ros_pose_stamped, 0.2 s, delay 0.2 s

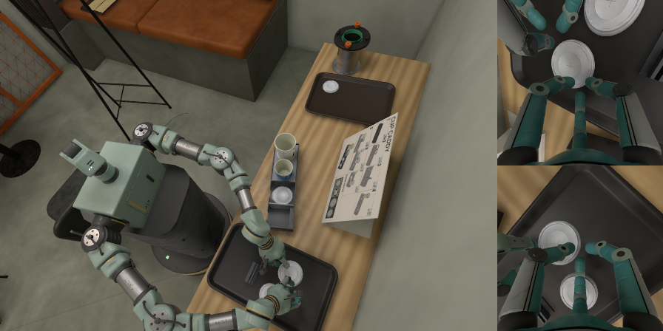R 714 -220 47, 34 39 -85, 8 -92 -39, 20, tips 0 -18 146, 16 9 146, -15 9 147. L 664 -133 44, 38 -26 -89, -83 -52 -20, 20, tips 0 18 147, 16 -9 147, -16 -9 146. Base. Camera 725 -243 1130, -23 40 -89, 96 23 -15
right_pose: {position: {x: 0.7144, y: -0.2199, z: 0.0474}, orientation: {x: -0.963, y: -0.004, z: -0.179, w: 0.203}}
right_gripper: {position: 0.0197}
right_thumb: {thumb_x: 0.0000, thumb_y: -0.0176, thumb_z: 0.1464}
right_index: {index_x: 0.0157, index_y: 0.0092, index_z: 0.1460}
right_middle: {middle_x: -0.0154, middle_y: 0.0088, middle_z: 0.1467}
left_pose: {position: {x: 0.6640, y: -0.1335, z: 0.0444}, orientation: {x: 0.839, y: -0.491, z: 0.234, w: 0.016}}
left_gripper: {position: 0.0198}
left_thumb: {thumb_x: 0.0000, thumb_y: 0.0179, thumb_z: 0.1466}
left_index: {index_x: 0.0155, index_y: -0.0090, index_z: 0.1465}
left_middle: {middle_x: -0.0155, middle_y: -0.0088, middle_z: 0.1463}
base: {forward: 0.0000, left: 0.0000, turn_left: 0.000}

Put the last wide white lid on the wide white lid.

right_pose: {position: {x: 0.7146, y: -0.2203, z: 0.0470}, orientation: {x: -0.963, y: -0.003, z: -0.178, w: 0.204}}
right_gripper: {position: 0.0202}
right_thumb: {thumb_x: 0.0000, thumb_y: -0.0179, thumb_z: 0.1465}
right_index: {index_x: 0.0160, index_y: 0.0093, index_z: 0.1461}
right_middle: {middle_x: -0.0158, middle_y: 0.0092, middle_z: 0.1464}
left_pose: {position: {x: 0.6786, y: -0.1265, z: 0.0477}, orientation: {x: 0.899, y: -0.370, z: 0.224, w: 0.072}}
left_gripper: {position: 0.0199}
left_thumb: {thumb_x: 0.0000, thumb_y: 0.0180, thumb_z: 0.1460}
left_index: {index_x: 0.0151, index_y: -0.0090, index_z: 0.1462}
left_middle: {middle_x: -0.0155, middle_y: -0.0085, middle_z: 0.1461}
base: {forward: 0.0000, left: -0.0002, turn_left: 0.000}
